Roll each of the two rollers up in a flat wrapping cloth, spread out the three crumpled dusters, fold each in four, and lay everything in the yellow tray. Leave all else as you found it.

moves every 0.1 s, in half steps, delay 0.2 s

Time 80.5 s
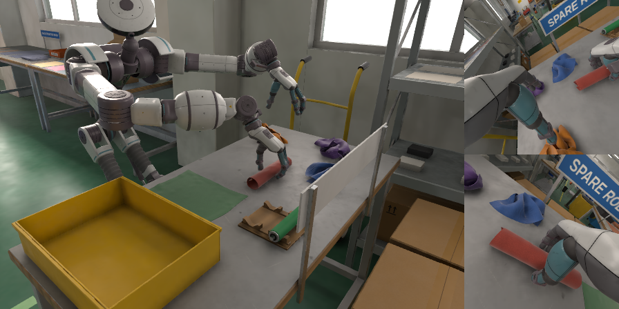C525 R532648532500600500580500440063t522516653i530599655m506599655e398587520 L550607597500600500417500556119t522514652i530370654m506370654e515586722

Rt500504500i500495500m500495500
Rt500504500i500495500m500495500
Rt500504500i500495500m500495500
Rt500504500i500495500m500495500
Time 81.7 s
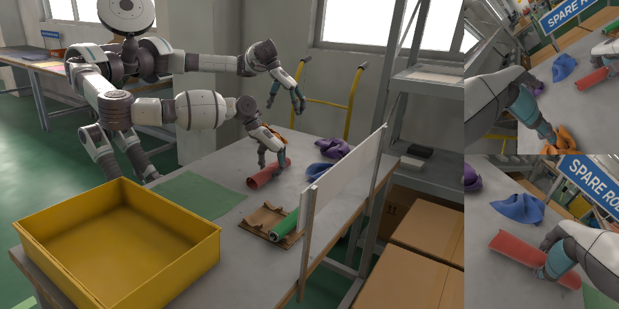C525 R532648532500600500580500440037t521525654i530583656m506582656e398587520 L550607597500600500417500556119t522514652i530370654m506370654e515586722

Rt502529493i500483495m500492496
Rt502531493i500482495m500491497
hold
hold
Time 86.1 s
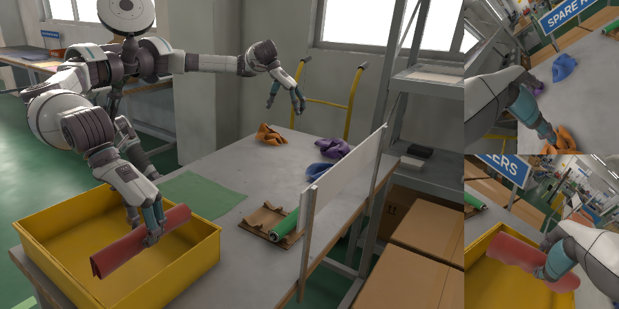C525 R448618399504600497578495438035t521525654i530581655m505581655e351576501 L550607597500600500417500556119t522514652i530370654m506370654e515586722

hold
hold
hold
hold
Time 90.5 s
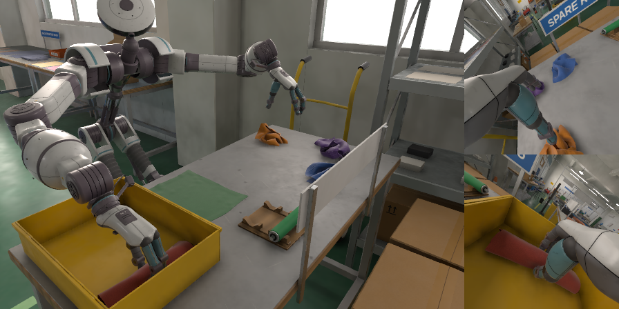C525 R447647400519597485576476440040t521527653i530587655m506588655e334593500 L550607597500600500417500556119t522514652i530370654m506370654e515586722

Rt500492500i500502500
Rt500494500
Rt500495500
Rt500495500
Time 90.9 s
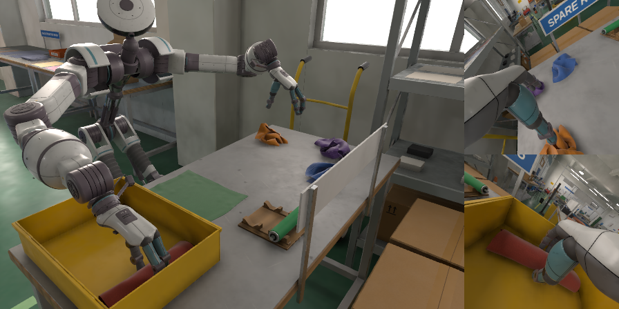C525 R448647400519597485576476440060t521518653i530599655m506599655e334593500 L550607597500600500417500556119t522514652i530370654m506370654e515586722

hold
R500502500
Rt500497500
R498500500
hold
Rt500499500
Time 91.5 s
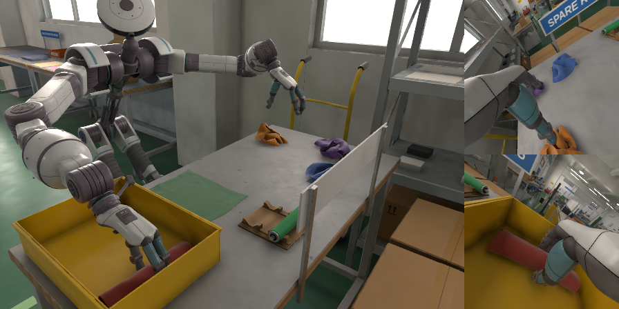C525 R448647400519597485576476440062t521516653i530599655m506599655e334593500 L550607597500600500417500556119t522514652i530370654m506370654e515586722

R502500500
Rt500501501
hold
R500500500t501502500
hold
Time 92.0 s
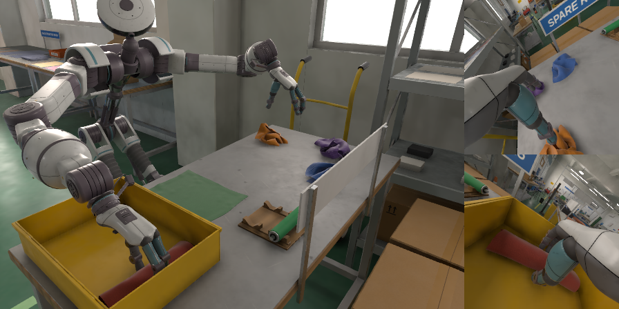C525 R447647400519597485576476440063t521515653i530599655m506599655e334593500 L550607597500600500417500556119t522514652i530370654m506370654e515586722

Rt500502500
hold
R500494500
R500482500
R498466502502500502500
R498452502
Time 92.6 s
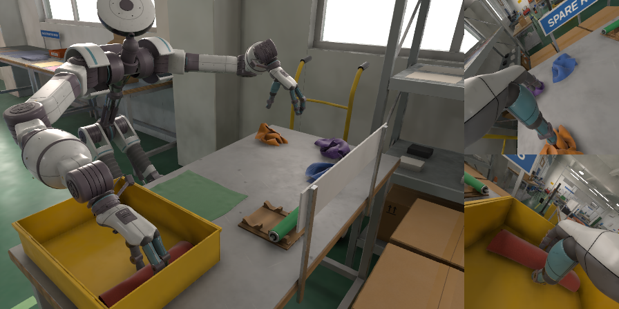C525 R447647400519597485576476440061t522518654i530599655m506599655e333593500 L550607597500600500417500556119t522514652i530370654m506370654e515586722

R499442504503500505500
R501434506
R503428506503500505500e506464497
R503430506e505460497
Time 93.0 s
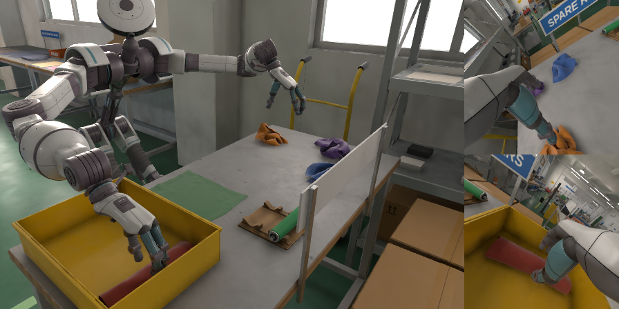C525 R447638400517598487576478439060t522518654i530599655m506599655e333589500 L550607597500600500417500556119t522514652i530370654m506370654e515586722

R505432505502500502500
R505442505502500502500
R505450505502500502500
R503466505502500502500
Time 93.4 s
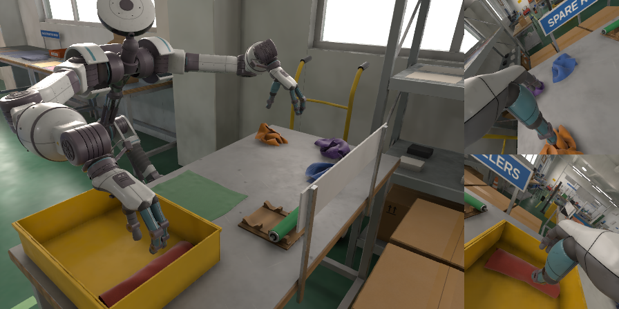C525 R448623402515598488577481439060t522518654i530599655m506599655e334582499 L550607597500600500417500556119t522514652i530370654m506370654e515586722

R502478502
hold
hold
hold
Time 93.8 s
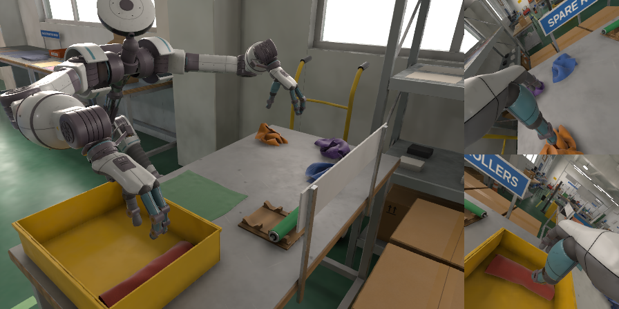C525 R448615403514598489577482439060t522518654i530599655m506599655e336579499 L550607597500600500417500556119t522514652i530370654m506370654e515586722

R515498510t500502500i500497500m500497500
R533498521t500504499i500496499m500498499
R556496536t500501500i500498500m500499500
R569496544t500501500m500499500e528494502
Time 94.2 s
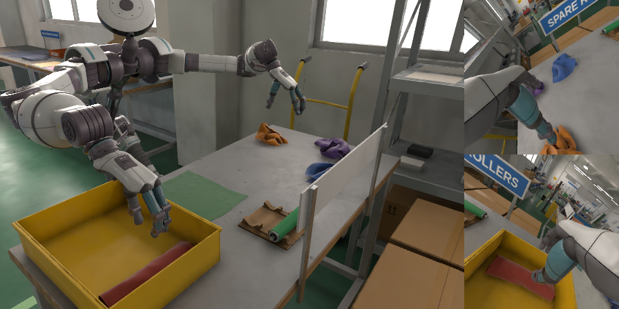C525 R449615403514598489577482439059t522518654i530598655m506598655e336578499 L550607597500600500417500556119t522514652i530370654m506370654e515586722

R580496551e534490503
R583494554e544490502
R585496556e546492504
R585494556
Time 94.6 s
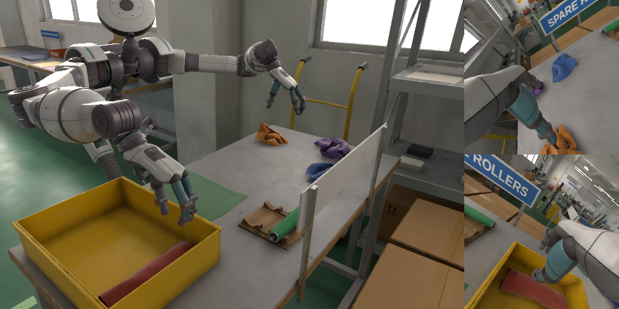C525 R464614414514598489577482439055t522520653i530596655m506596655e342577499 L550607597500600500417500556119t522514652i530370654m506370654e515586722

R585496556
R585496556
R588502552
R590508549e569494515
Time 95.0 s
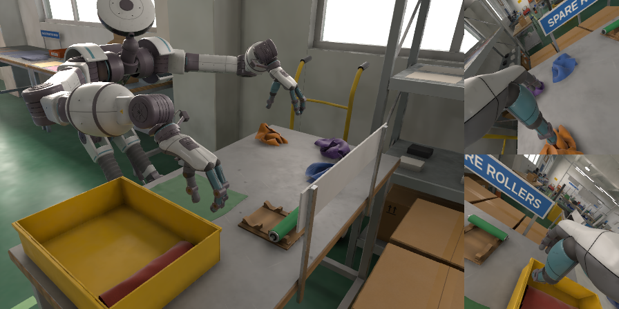C525 R482613426514598489577482439055t522520653i530596655m506596655e352576501 L550607597500600500417500556119t522514652i530370654m506370654e515586722

R591516543
R592522539
R592528537
R592526537
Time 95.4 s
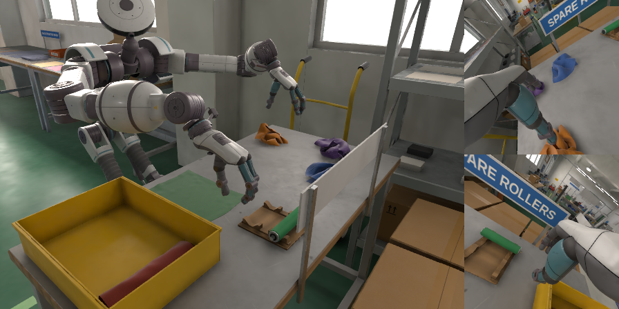C525 R501615436514598489577483439055t522520653i530596655m506596655e366576504 L550607597500600500417500556119t522514652i530370654m506370654e515586722

R592524537
R592526537e595504545
R590530535e598502554
R585536530
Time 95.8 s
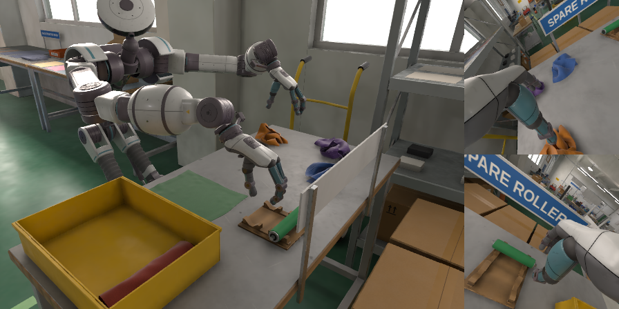C525 R517620443514599490577483439055t522520653i530596655m506596655e385578512 L550607597500600500417500556119t522514652i530370654m506370654e515586722

R564550519
R540560505
R517552494
R507534493
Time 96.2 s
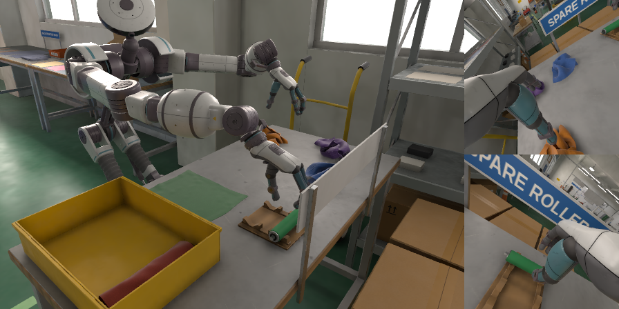C525 R535629450514599490577483439055t522520653i530596655m506596655e405580524 L550607597500600500417500556119t522514652i530370654m506370654e515586722

R501518494
hold
hold
hold
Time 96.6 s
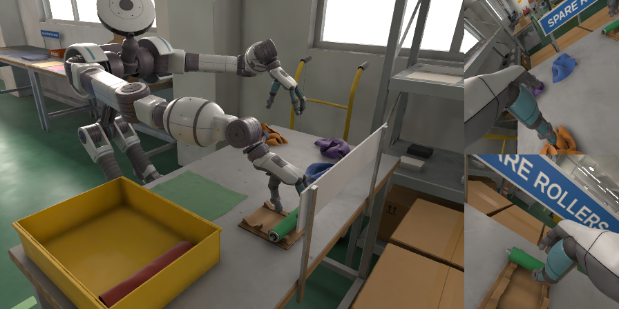C525 R536636449514598490577483439055t522520653i530596655m506596655e411583530 L550607597500600500417500556119t522514652i530370654m506370654e515586722

R500506498
R500514498
R502526500
R502532500
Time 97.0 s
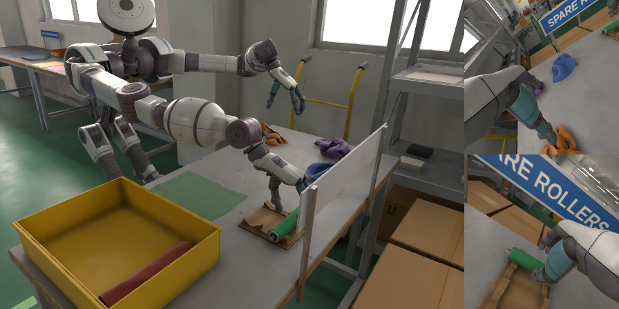C525 R537636449514598489577482439055t522520653i530596655m506596655e411583530 L550607597500600500417500556119t522514652i530370654m506370654e515586722

R502532500
R502528498
R502522498
R500516500
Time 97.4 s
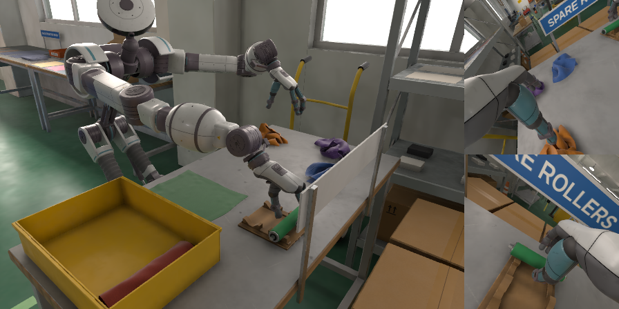C525 R537643449514598489577482439055t522520653i530596655m506596655e413586532 L550607597500600500417500556119t522514652i530370654m506370654e515586722

hold
hold
hold
R502500500
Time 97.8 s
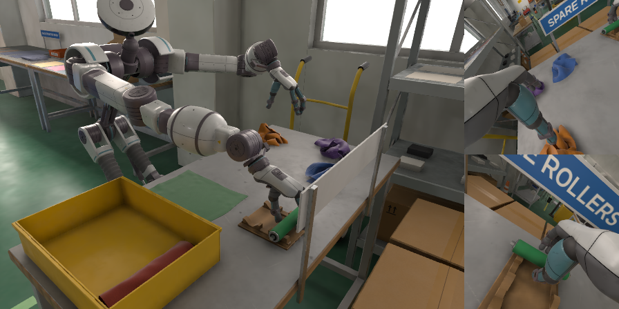C525 R537646449514598489577483439055t522520653i530596655m506596655e415588534 L550607597500600500417500556119t522514652i530370654m506370654e515586722

hold
R502500500
hold
hold
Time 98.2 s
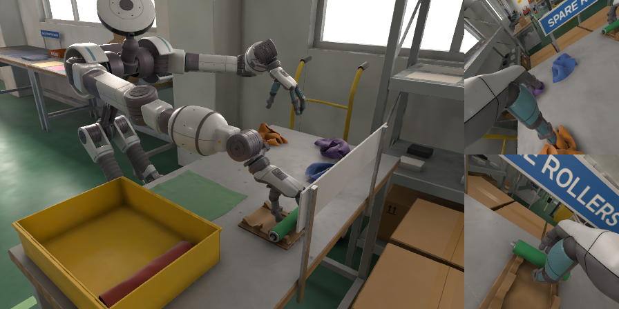C525 R537646449514598489577482439055t522520653i530596655m506596655e416587535 L550607597500600500417500556119t522514652i530370654m506370654e515586722

Rt500502500i500497500m500498500
Rt500505500i500494500m500495500
Ri500493500m500495500
Rt500505500i500493500m500495500
Rt500504500i500493500m500495500
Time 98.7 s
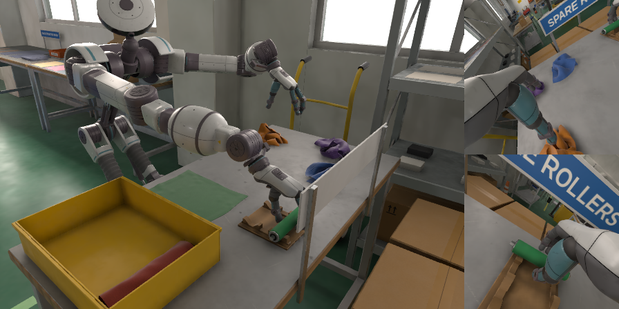C525 R537646449514598489577482439051t522522653i530593655m506593654e416587535 L550607597500600500417500556119t522514652i530370654m506370654e515586722

Rt500504500i500493500m500495500
Rt499505500i500493500m500495500
Rt499505500i500498500m500495500
Rt500505500m500495500
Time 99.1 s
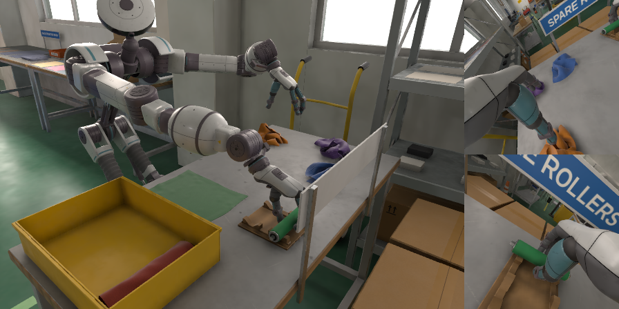C525 R537646449514598489577482439039t522527654i530585655m506588654e416587535 L550607597500600500417500556119t522514652i530370654m506370654e515586722

Rt500500499i500499499m500498500
Rt501509498i500490498m500498499
Rt501518496i499484496m500495498
Rt502525493i499481494m500492497
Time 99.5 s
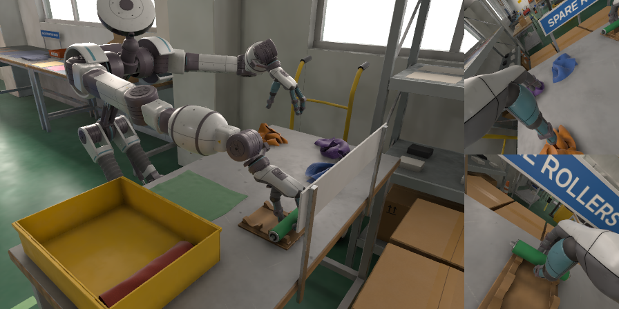C525 R537645449514598489577482439033t521530653i530583655m506583655e416587535 L550607597500600500417500556119t522514652i530370654m506370654e515586722

hold
Ri500481494
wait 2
R498482500 L490502497500502500500t500497501i500503501m500504500
R498464502 L481504491500504500500t500494501i500507501m500507500
R494442503 L468506483500506500500t500491501i500509501m500510500
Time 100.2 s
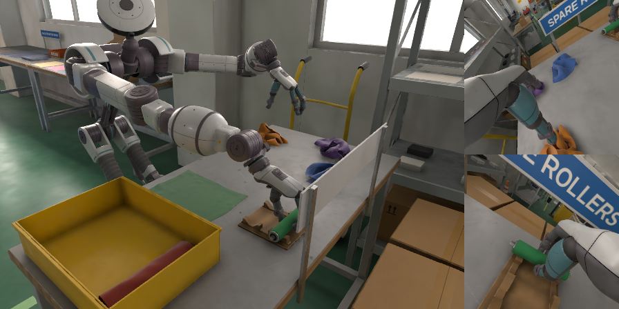C525 R537646449514598489577482439029t521532653i530581655m506582654e416587535 L550607597500600500417500556119t522513652i530370654m506370654e515586722

R486432510 L458504480500506500500t500490500i500510500m500510500
R469438520502498502500e424472433 L456506480500508500500t500490500i500509500m500510500
R453456530504498503500e407476427 L456506480500508500500t499490500i500510500m500510500
R438476540505500505500e394484431 L455508478500508500500t499489500i500510500m500511500
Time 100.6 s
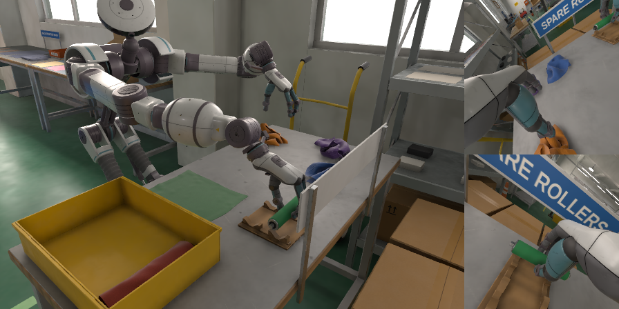C525 R536636449514598489577482439030t521532653i530581655m506582654e409584528 L544608594500600500419500559102t522504653i530381655m506380654e515587720

R431484545505500505500e397490439 L451510475500508500500t500489500i500510500m500511500
R427488548505500505500e402492448 L449510475500510500500t500489500i500510500m500511500
R424490550507500505500e407490457 L449510477500510500500t500490500i500511500m500511500
R424492550507498505500 L451510475500510500500t500490500i500511500m500511500
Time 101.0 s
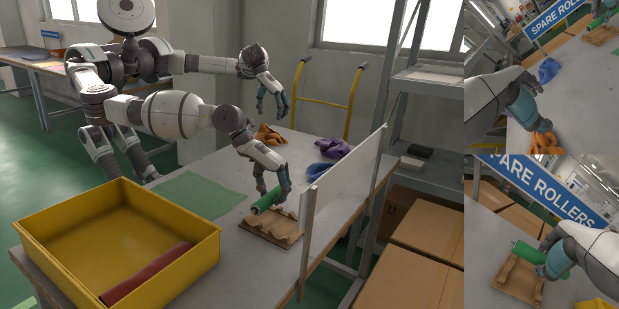C525 R522629458511599491578486438029t521532653i530581655m506582654e388580513 L534610588500600500424500564072t521489653i530396655m506396654e515588717

R425490548507498507500 L449510475500510502500t500491500i500511500m500510500
R425492548 L451508475500510502500t500492500i500505500m500505500e501500478
R426496550505500505500 L449508475500510500500t500498500i500503500m500503500
R424502550505500505500e428496482 L449508475500508500500t500497500
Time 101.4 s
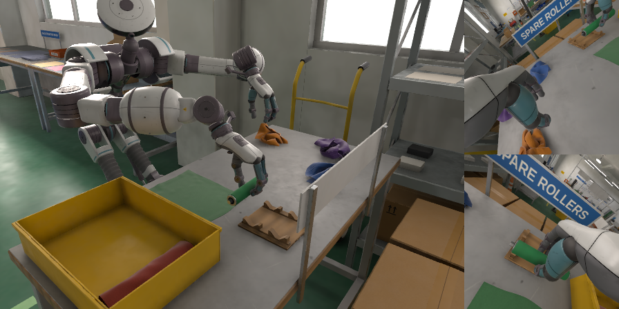C525 R508628466508599493578490438029t521532653i530581655m506582654e369579505 L525612583500600500428500569049t521478653i530408655m506408654e516590712

R424508550505502505500e427498486 L449510477500508500500t500499500i500503500m500502500
R427512548505502505500e433498489 L451510477500510500500t501493499i500506499m500503500
R429510549505500505500e435498491 L449508475500510500500t500499500i500501500m500501500
R427512548505500505500e434500493 L451510475500510500500i500498500m500499500
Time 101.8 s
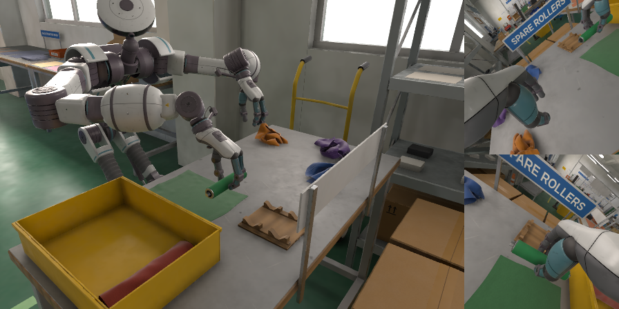C525 R490629478505600496578493437029t521532653i530581655m506582654e353579501 L513614577500600500433500574041t521473653i530413655m506412654e516591707

R425512548503500505500e430504496 L449508475500510500500
R425512548503500505500e432504499 L449508475500510500500
R426512550503502505500e436500499 L449510475500508502500
R431522547503502505500e443502500 L451512475500508502500
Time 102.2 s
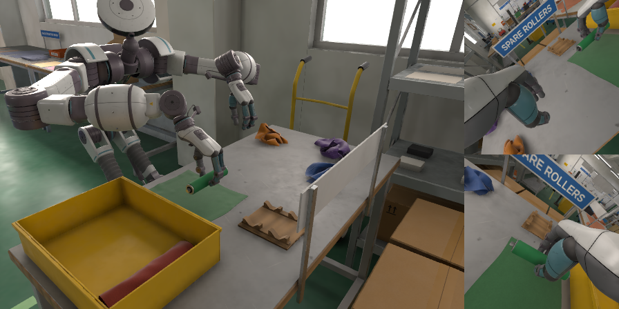C525 R475631487503600497578496437029t521532653i530581655m506582654e338579499 L502616571500600500439500579040t521472653i530412655m506412654e516592701

R438532542503500505500e445508503 L451508475500510500500
R453544530504500503500e463512503 L455506476500510500500
R474554517 L458508480500508500500
R491554507 L468508485500506500500
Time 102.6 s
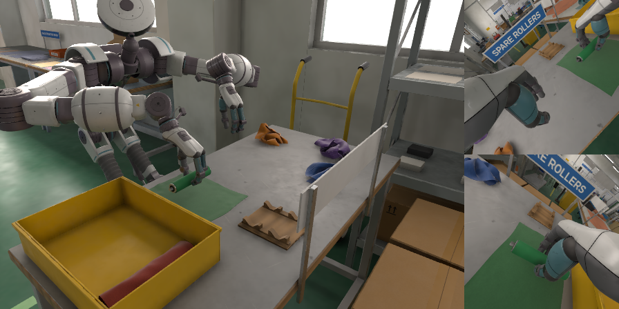C525 R462636496501600499577498436029t521532653i530581655m506582654e325580499 L493618567500600500443500582040t521472653i530412655m506411654e515593694

R500538502502500502500 L479502489
R502520500 L489502494
hold
R500498500
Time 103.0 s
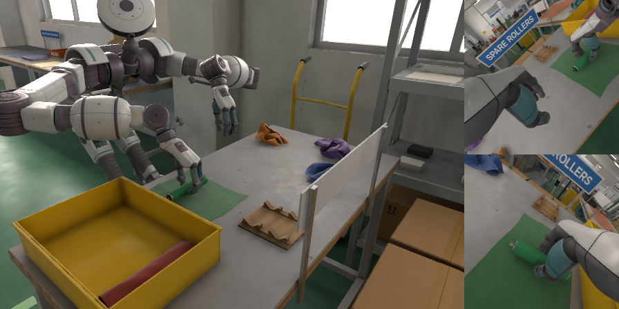C525 R459647498500600500577500436029t521532653i530581655m506582654e322584499 L486619563500600500447500585040t521472653i530412655m506411654e515595689

Rt504524494m501492497
hold
R500500500
R500502500
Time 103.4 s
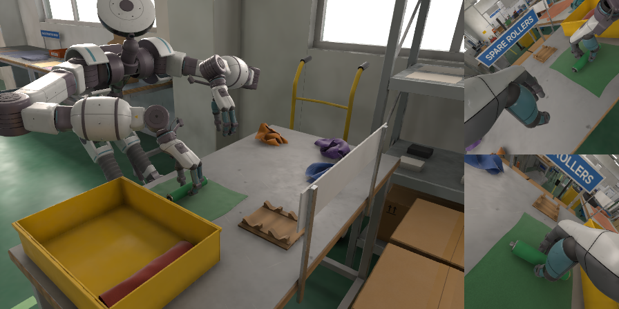C525 R459647498500600500577500436030t521532653i531581655m506582654e323584499 L486619563500600500447500585040t521472653i530412655m506411654e515595689

R500504500
R500504502
R500502502
R500500500
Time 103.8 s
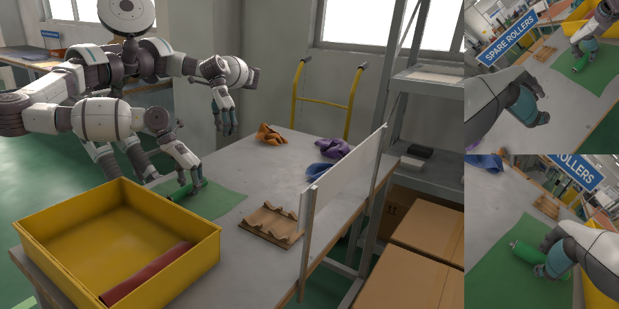C525 R459648498500600500577500436030t522532653i531581655m507582654e323585499 L486619563500600500447500585040t521472653i530412655m506411654e515595689

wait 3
R500500500
R500502500
hold
R500504500
hold
hold
R500506500t503519495i499486496m500494498
R500504500t501506499i500495499m500498499
Rt500499500i500501500m500501500
hold
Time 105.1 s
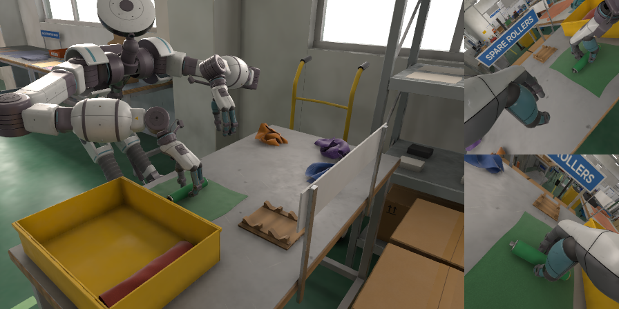C525 R459649498500600500577500436030t522531653i531581655m507582654e323585500 L486619563500600500447500585040t521472653i530412655m506411654e515595689

Ri500501500m500501500
Rt500500499i500501500m500501500
Rt500498500i500503500m500503500
Rt500494500i500509499m500507500
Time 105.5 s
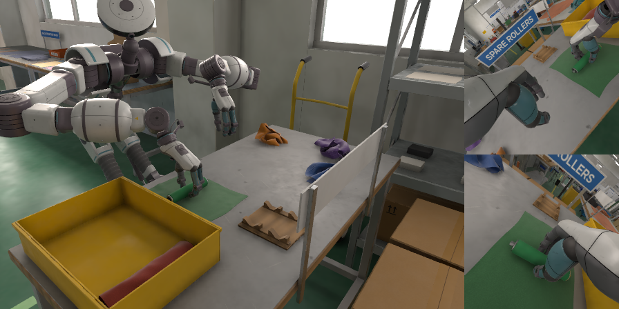C525 R459649498500600500577500436033t521529653i531583655m506583654e323585500 L486619563500600500447500585040t521472653i530412655m506411654e515595689

Ri500507499
Rt500498500i499504500
Rt500501500
R500498500m499500500
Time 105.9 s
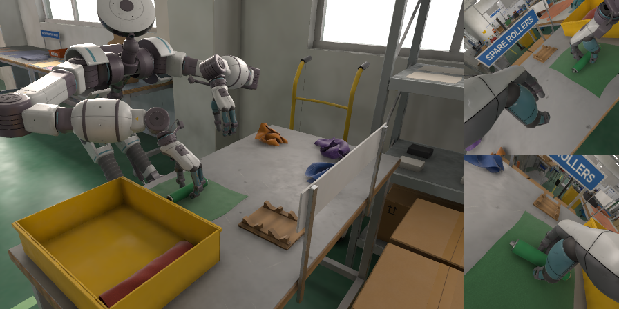C525 R459649498500600500577500436045t521525653i531590654m506589654e323585500 L486619563500600500447500585040t521472653i530412655m506411654e515595689

R500496500
hold
hold
hold
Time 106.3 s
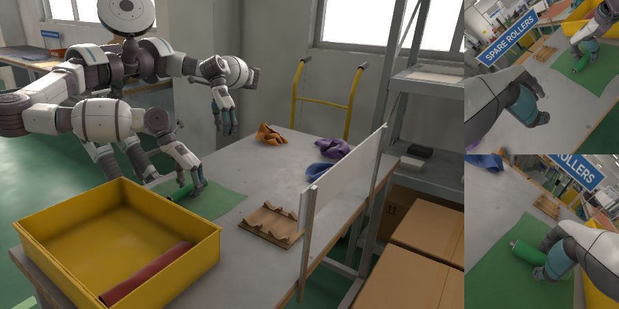C525 R459649498500600500577500436045t521525653i530591655m506590654e323585500 L486619563500600500447500585040t521472653i530412655m506411654e515595689

R500478500
R500454500e496478499
R500442502
R500446502
R498470500
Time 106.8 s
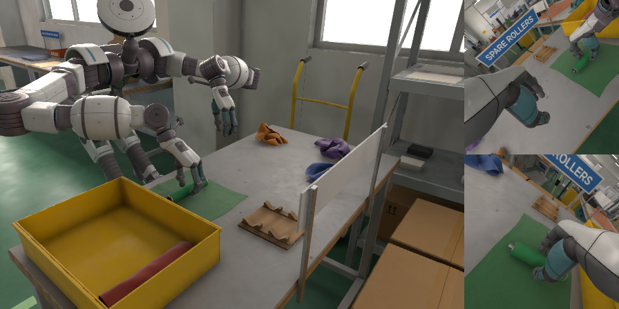C525 R459644498500600500577500436045t521525653i530591655m505590654e323583499 L486620563500600500447500585040t521472653i530412655m506411654e515595689

hold
hold
hold
R492500499500496500500t500502500i500498500m500499500 L491504493500502500500
